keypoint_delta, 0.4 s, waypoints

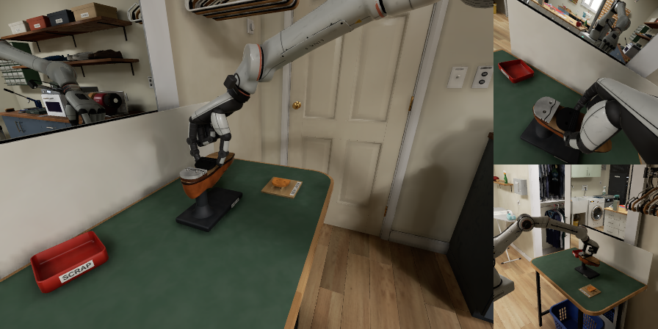R -120 230 626, -7 99 -13, -90 -1 43, 36, tips 21 28 176, 21 105 178, 10 64 89, -15 61 80, -31 60 72. Camera 1263, -1 38 93, 100 3 0

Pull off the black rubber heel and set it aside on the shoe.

R500501500504500499496500503t500498500i500501500m500499500r500501500l501500500
